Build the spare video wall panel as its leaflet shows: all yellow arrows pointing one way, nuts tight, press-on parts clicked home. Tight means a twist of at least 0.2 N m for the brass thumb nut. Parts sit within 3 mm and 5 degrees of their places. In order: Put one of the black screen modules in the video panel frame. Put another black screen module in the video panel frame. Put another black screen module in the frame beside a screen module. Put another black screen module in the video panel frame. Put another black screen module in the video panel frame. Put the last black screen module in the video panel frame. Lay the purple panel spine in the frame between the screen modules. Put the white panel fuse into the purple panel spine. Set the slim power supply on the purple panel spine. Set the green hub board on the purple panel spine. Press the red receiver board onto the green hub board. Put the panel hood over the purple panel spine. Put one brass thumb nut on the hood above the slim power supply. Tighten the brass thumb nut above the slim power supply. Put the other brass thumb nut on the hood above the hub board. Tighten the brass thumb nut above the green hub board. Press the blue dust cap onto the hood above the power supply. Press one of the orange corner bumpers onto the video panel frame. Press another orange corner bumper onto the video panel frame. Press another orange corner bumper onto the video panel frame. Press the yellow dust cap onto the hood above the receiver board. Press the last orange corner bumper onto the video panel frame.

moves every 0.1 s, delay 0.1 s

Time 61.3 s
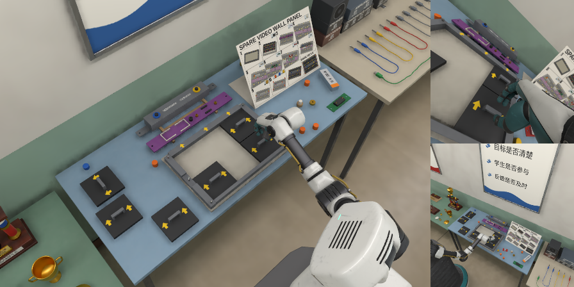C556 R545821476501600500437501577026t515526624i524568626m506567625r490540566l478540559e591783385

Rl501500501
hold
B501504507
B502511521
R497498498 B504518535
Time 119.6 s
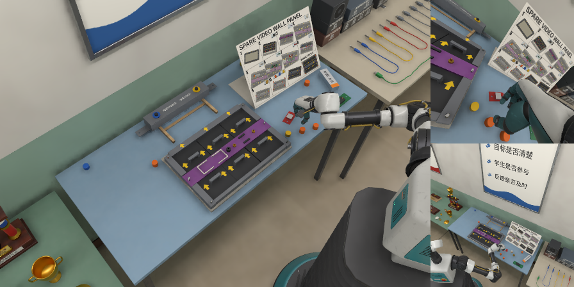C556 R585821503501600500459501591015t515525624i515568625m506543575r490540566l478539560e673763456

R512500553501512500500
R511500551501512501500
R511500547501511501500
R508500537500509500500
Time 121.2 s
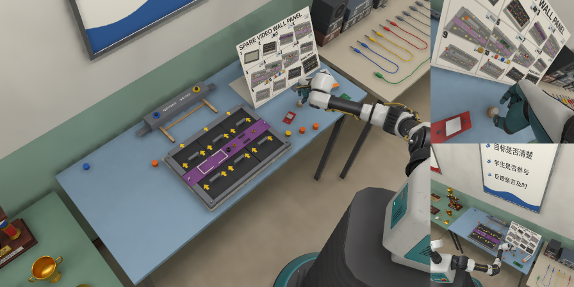C556 R592832533500600500481500598015t515525624i515568625m506543575r490540566l478539560e656774453

R500512499
R500504499
hold
hold
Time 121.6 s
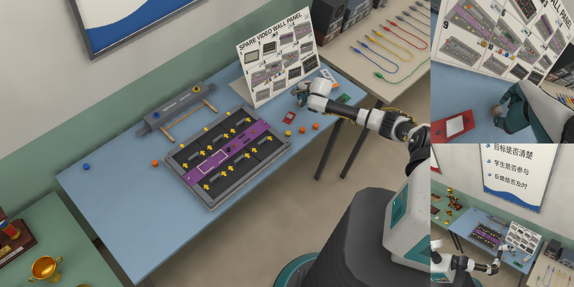C556 R591835533500600500481500598015t515525624i515568625m506543575r490540566l478539560e654776452

R501499498
Rt500505500i500496500
R500498499
Rt500505500i500496500
Rt500504500i500496500
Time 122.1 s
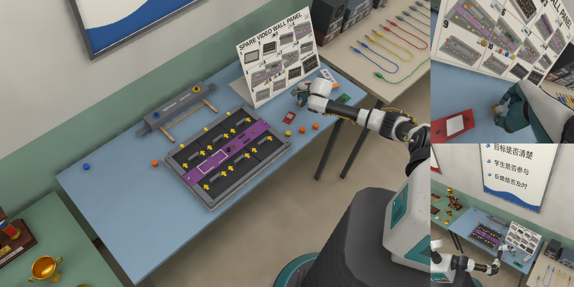C556 R592835533500600500481500598010t515529624i515564625m506543575r490540566l478539560e654776452

Rt500504500i500496500
Rt500504500i500495500
Rt500504500i500495500
Rt501506498i501494498m500500499
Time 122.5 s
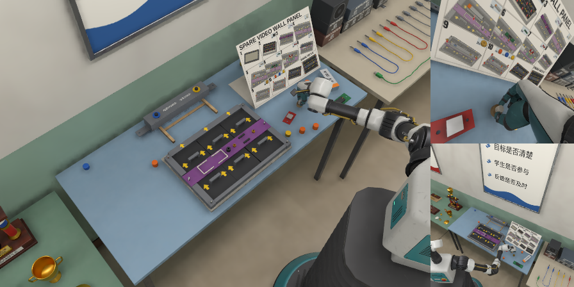C556 R592835533500600500481500598004t515533625i515561626m506543575r490540566l478539560e654776452

Rt502518494i503483493m500500497r500500497l500500498
Rt503529487i505473486l501500497
R500497499t504531486i506471486m500500497r500500497
R500488499t504531486i505471486m500500497r500500497l501501497
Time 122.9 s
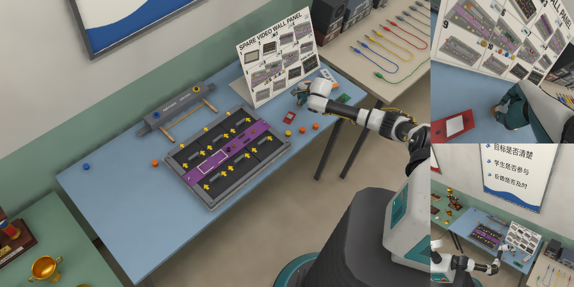C556 R592835533500600500481500598001t515535624i517559625m506543572r490540564l479539558e654776452

R500476498i505471485m500500497r500500497
R499463498m500500497r500500497l500500498
R496458495m500500497r500500497l500500498
R482467485
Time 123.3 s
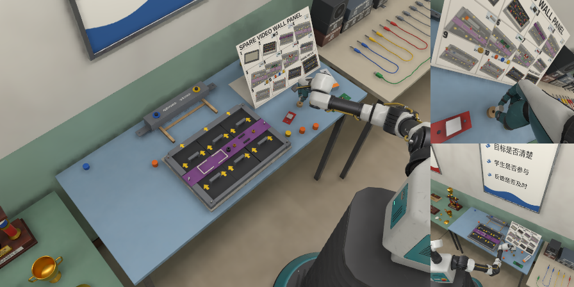C556 R591825533500600501481499598001t515535624i516559625m506544568r490540560l479540555e660768457

R468482473m500500497r500501497l500501498
R459492465
R458497464m500500497l500501498
R457499465m500501498r499501499
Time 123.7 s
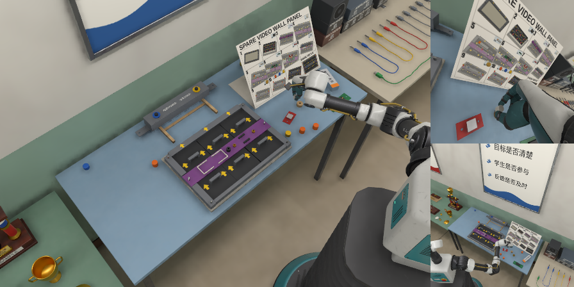C556 R578818522500600500481500598001t515535624i516559625m507544565r490541557l478541552e649778451

R458499465
R458498465
R459499465t505530486m500500499r500502499
R459499465
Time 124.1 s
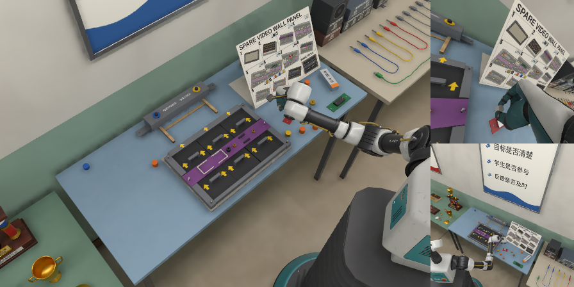C556 R560818507500600500481500598002t515535624i516559625m507545563r490542556l478541551e629788438

R459499465
R459498465
R459498465
R459498464
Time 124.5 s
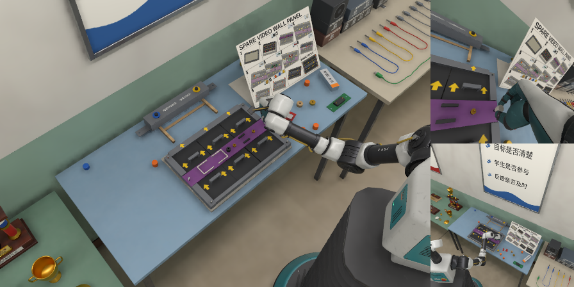C556 R542818493500600500481500598002t515535624i516559625m507545562r490543556l478541551e611790424

R459499465
R459499465
R459498464
R461498465
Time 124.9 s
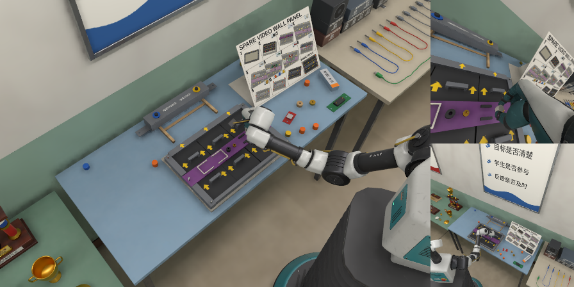C556 R524818479500600500481500598002t515535624i516559625m507545562r490543556l478541551e595785413

R465499469
R474503477
R485507486
R494506494
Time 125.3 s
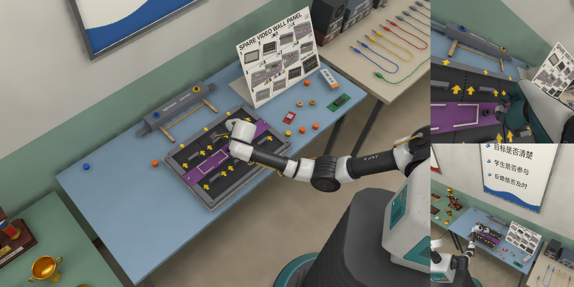C556 R511820468500600500481500598002t515535624i516559625m507545562r490543556l478541551e587780407

hold
R501498499
hold
hold
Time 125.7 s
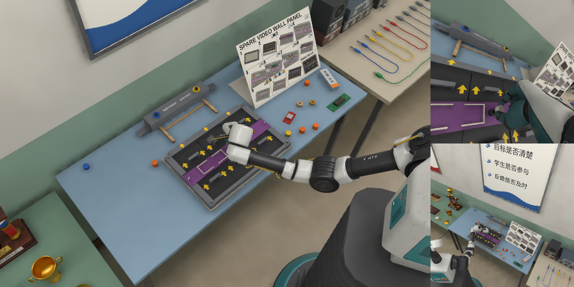C556 R510821467500600500481500598002t515535624i516559625m507545562r490543556l478541551e587780407

hold
hold
R502498499
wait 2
R501497499500501500500
hold
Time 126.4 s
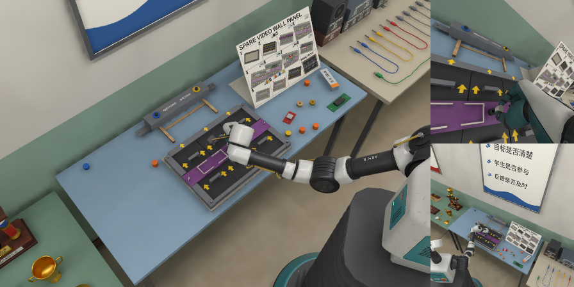C556 R510821467500600500481500598002t515535624i516559625m507545562r490543556l478541551e587780406

R500498498
R500501498
R500503498
R500504499
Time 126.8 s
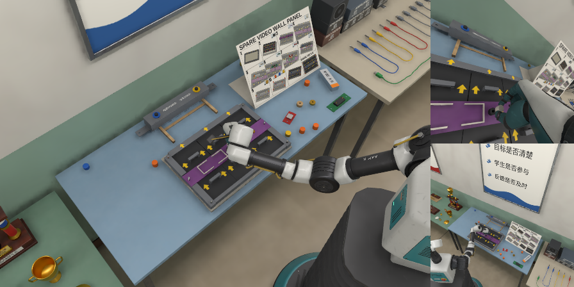C556 R510821467500600500482500598002t515535624i516559625m507545562r490543556l478541551e587780406

R500503499
R501502499
R501502499
R501503499
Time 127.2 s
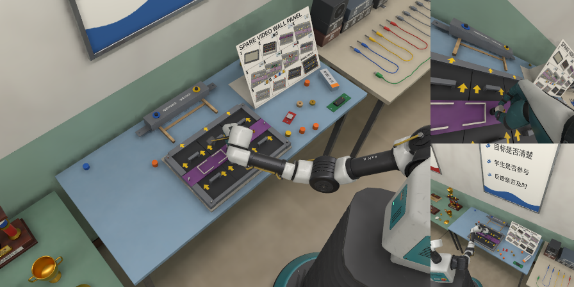C556 R510823467500600500482500598002t515535624i516559625m507545562r490543556l478541551e587780406

R501502499
R501501499
R501501498
hold
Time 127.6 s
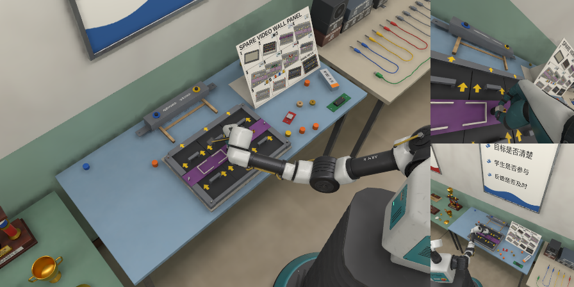C556 R510825467500600500482500598002t515535624i516559625m507545562r490543556l478541551e587780406

hold
R500501498
R500502498
R501502498
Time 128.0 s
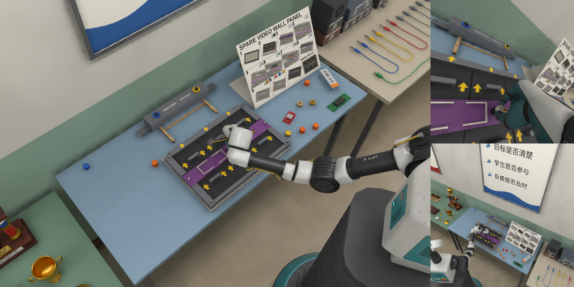C556 R510825467500600500482500598002t515535624i516559625m507545562r490543556l478541551e587780407

hold
Rt506530486
hold
hold
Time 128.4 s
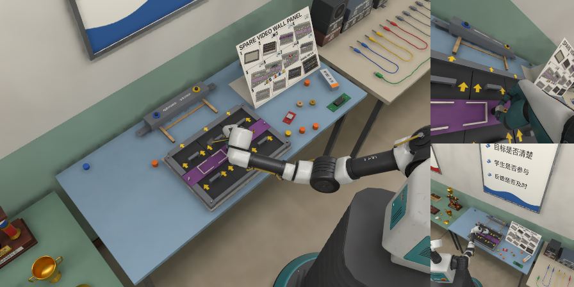C556 R510825467500600500482500598002t516535624i516559625m507545562r490543556l478541551e587780406

R501502498
R501503498
R501505498
R501507498
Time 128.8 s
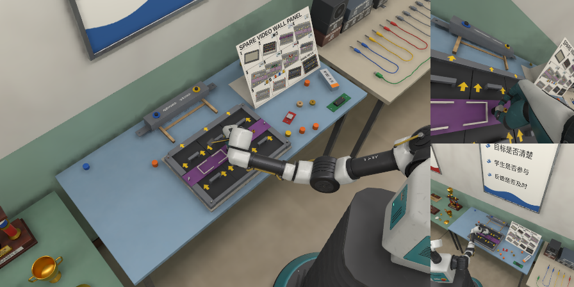C556 R510826467500600500482499598002t516535624i516559625m507545562r490543556l478541551e587780407

R501509498
R501510498
hold
hold
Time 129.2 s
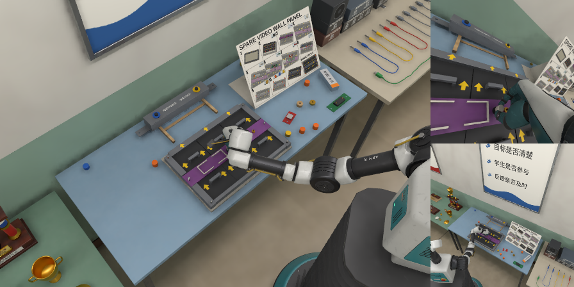C556 R510827467499600501482499598002t516535624i516559625m507545562r490543556l478541551e587780407

R501503498
R501499498
R501495498
R501491498
R500491498
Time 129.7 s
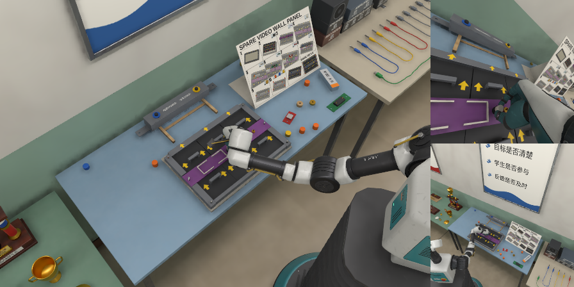C556 R510827467500600500482500598002t516535624i516559625m507545562r490543556l478541551e587781406

hold
hold
hold
hold
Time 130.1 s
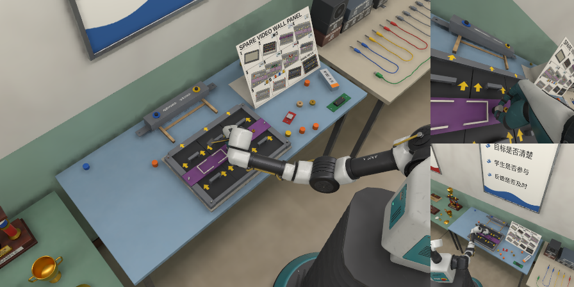C556 R510826467500600500482500598002t517535624i516559625m507545562r490543556l478541551e587780406

hold
R501497499
R501499499t503530486
R501501499
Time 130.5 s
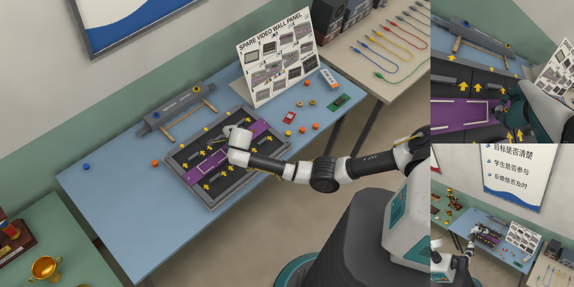C556 R510826467500600500482500598002t517535624i516559625m507545562r490543556l478541551e587780406

R500502498
R500502498
R501503498
R501505499
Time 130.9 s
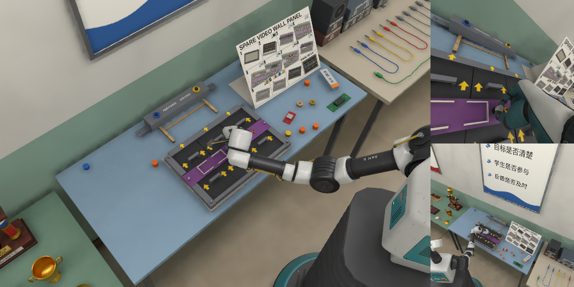C556 R510827467500600500482500598002t516535624i516559625m507545562r490543556l478541551e587780406

R501507499
hold
hold
R501503498
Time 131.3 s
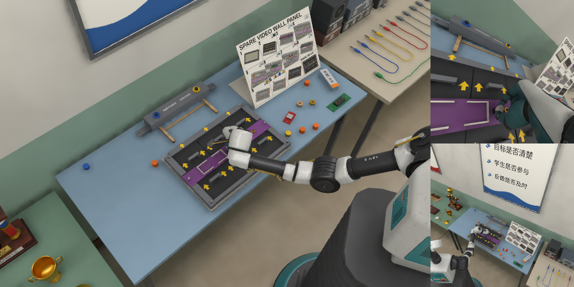C556 R510827467499600501482499598002t516535624i516559625m507545562r490543556l478541551e587780407

R502500498
R501499498
hold
hold
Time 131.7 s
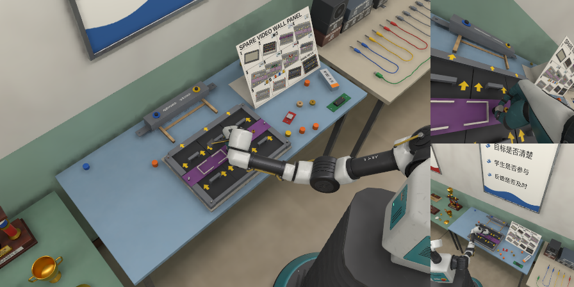C556 R510827467500600500482500598002t516535624i516559625m507545562r490543556l478541551e587780407

Rt501516494i502484494
Rt500499500i500499500
Rt500498500i500502500
Rt500496500i500504500
Rt500492500i500508500m500500502r500499502l500499501
Ri500508500m500499507r500496504l501497503
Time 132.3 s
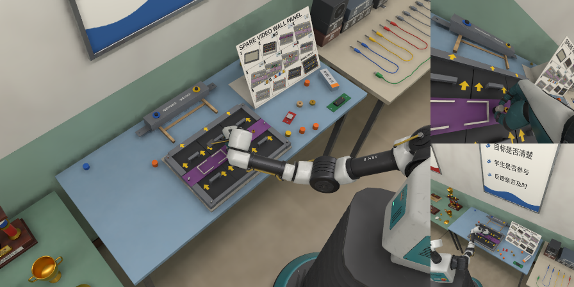C556 R510827467500600500482500598007t516531624i516563625m507545563r490543556l478541551e587780406

Ri500504500m500499505r500499505l501498505
Rm500500506r500499503
R501492500t499500500m500500506r500501504l500500503
R501482500m500500502r500501503
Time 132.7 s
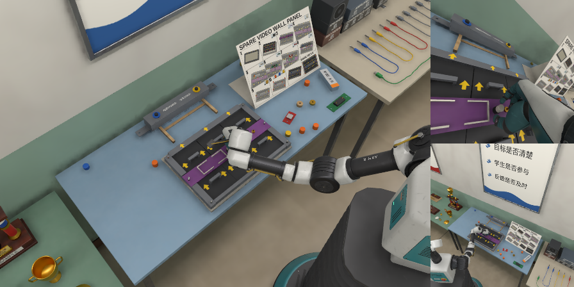C556 R510827467500600500482500598016t516525624i516569625m507544570r490541561l479539556e587780406

R501475499i499500500m500500502r500500503l500500502
R501473498m500500502
R501479498l501500502
R500489499r500499501
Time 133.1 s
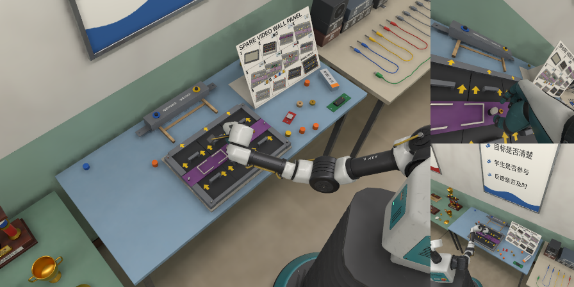C556 R510818467500600500482500598016t515525624i515569625m507543573r490541564l478539558e587780406

Rr500499501l500500501
Rr500500501
Rr500500501
hold
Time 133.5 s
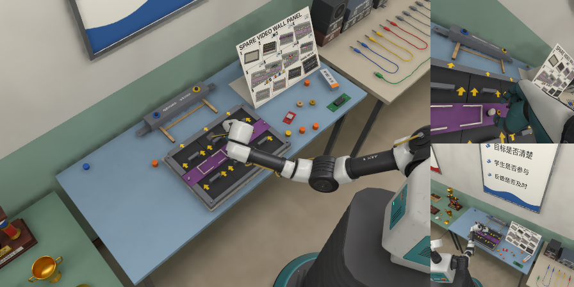C556 R510817467500600500482500598016t515525624i515569625m507543574r490540566l478539559e586779406

Rt500496501i501505501m499500504
Rt500485502i500517502m498505523
Rt500472501i506528501m497528544
Rt501470498i505526498m501552543
Rt500478497i505518497m501551525
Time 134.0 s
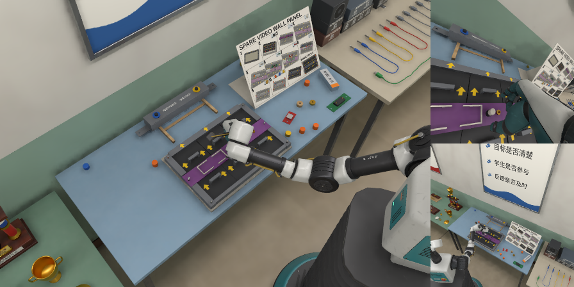C556 R510817467500600500482500598069t515499626i520597627m505570619r490540566l478539559e586779406

Rt500488497i504508497m501535506
Rm501517500
hold
hold
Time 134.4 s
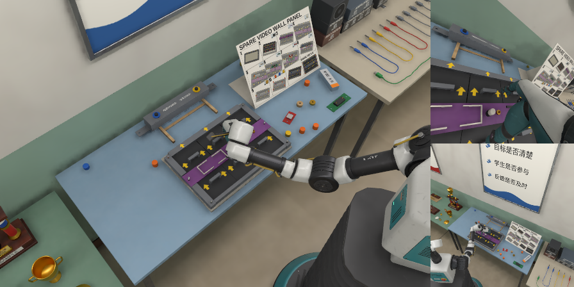C556 R510817467500600500482500598096t515488623i523601626m506606625r490540566l478539559e586779406

hold
hold
R509498505500505500500t500509502i500499500m500495500
R519498513500510500500t500518502i500491500m500488500
R529498522500516500500t500516501m500488500
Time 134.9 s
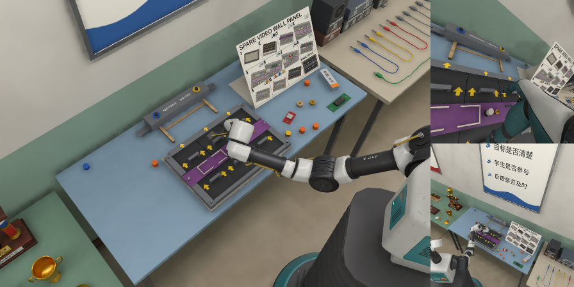C556 R514817469500600500489500599087t515496625i523597627m506601625r490540566l478539559e588780408

R536498527500521500500t500511500i501495499m500488500
R541498531500524500500t500509500i501493499m500488500
R542498532500525499500i500491499m500489500
R543498533500525499500i500491500m500495500
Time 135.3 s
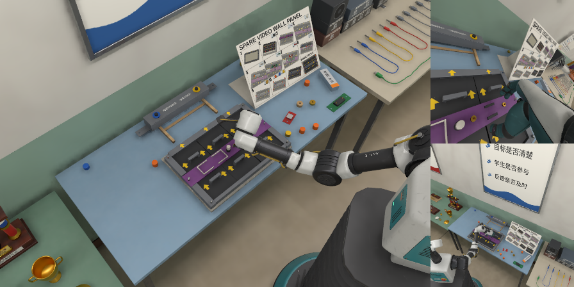C556 R530817482500600500522500598060t515510625i524586625m506585625r490540566l478539559e593782416

R542497532500525500500i500495500m500497500
R540498530500524500500t500506499m500497499r500500499
R537498528500522499500t500501500m500498500r499500500
R530498522500518499500t500507500i500496500m500496500r500500499l501500499
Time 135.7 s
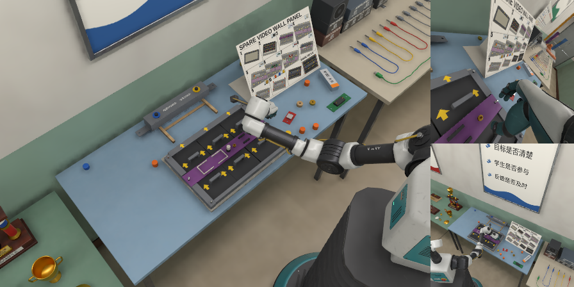C556 R547817496500600500554501584051t515515624i524581625m506581625r490540566l478539559e598781427

R521497515500512500500t500498500i500500499m500500501r500500501l501500500
R511497507501506500500t500497500i500501500m500501500
hold
hold
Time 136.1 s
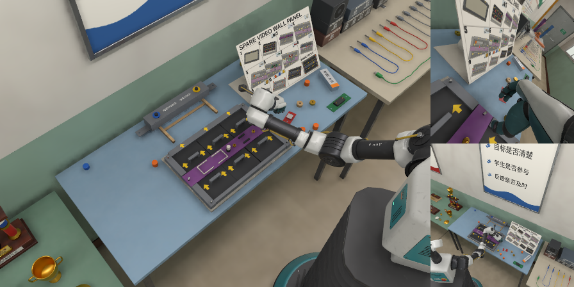C556 R552817500500600500563500577053t515513625i524581625m506581625r490540566l479539559e599780430

hold
R501498499
B502498497
B506493486
